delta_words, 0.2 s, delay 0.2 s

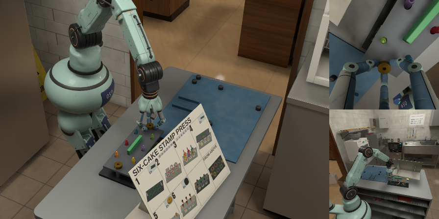R -38 1130 1364, 0 100 -1, -93 0 36, 30, tips 0 -23 146, 20 11 146, -19 11 146. Base. Camera 1211, 1 61 79, 100 -2 0

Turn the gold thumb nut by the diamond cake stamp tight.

R right 0 ccw 48 open 3t500499500i501501500m498501500 B500500500
